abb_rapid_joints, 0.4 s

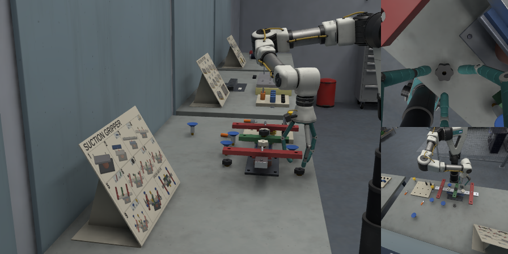R joints 83 27 -103 110 -103 77 5, 377 -11 53, 1 -1 -100, -17 -99 1, 53, tips 0 -33 199, 29 16 199, -29 17 199. Torso joints 448. Base. Camera 1136 1337 603, -25 -93 -27, -97 26 0
MoveAbsJ [82.9,27.4,-103.4,109.7,-102.8,77.2,4.5], vmax, fine, tool0;
g_MoveTo 53.4;
Set_thumb [0.0,-33.0,198.9];
Set_index [28.7,16.5,199.3];
Set_middle [-28.8,16.5,199.2];
Set_torso [448.1];
Set_base [0.0,0.0,0.0];

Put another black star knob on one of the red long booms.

MoveAbsJ [79.9,26.6,-104.9,107.3,-105.8,75.0,4.0], vmax, fine, tool0;
g_MoveTo 53.6;
Set_thumb [0.0,-32.5,198.9];
Set_index [29.0,16.1,199.3];
Set_middle [-29.0,16.5,199.1];
Set_base [-0.1,0.0,0.0];
